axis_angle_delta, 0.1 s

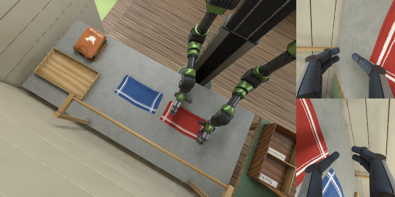R 551 -119 126, 94 7 -34, 35 -12 93, 30, tips 0 -24 145, 12 23 147, -12 23 146. L 630 128 94, 89 -3 -45, -45 -11 -89, 30, tips 0 24 146, 12 -23 146, -12 -23 147. Base. Camera 804 -235 1157, -23 -8 -97, -50 87 5

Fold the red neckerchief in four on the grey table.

right position: 0.0 -0.3 -0.7; rotation: 0.63 0.40 -0.67 13.5; gripper: 3.0; thumb: 0.0 0.1 0.1; index: 0.0 0.0 -0.1; middle: 0.0 0.0 0.0
left position: 0.7 0.4 -0.7; rotation: -0.56 0.39 0.73 13.3; gripper: 3.0; thumb: 0.0 0.0 0.0; index: 0.0 0.0 0.0; middle: 0.0 0.0 0.0
base: 0.0 0.0 0.0
